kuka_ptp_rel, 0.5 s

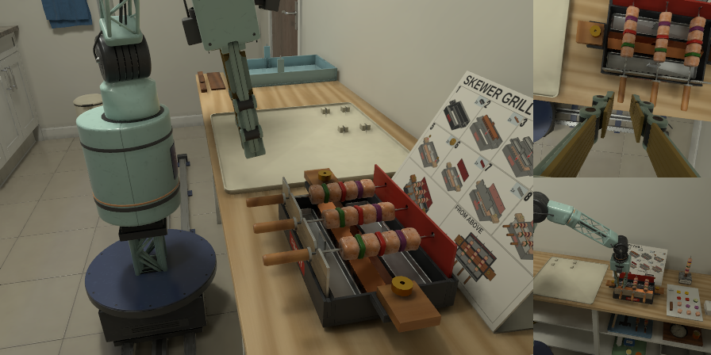R joints 74 29 95 10 54 -79, 293 -742 213, 15 -1 -99, -3 -100 1, 30. Torso joints 16. Base. Camera 186 -1410 482, 17 88 -45, 98 -21 -3

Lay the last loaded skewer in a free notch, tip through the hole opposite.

PTP_REL {A1 1.23, A2 -1.27, A3 -0.50, A4 -0.19, A5 1.92, A6 -0.85}
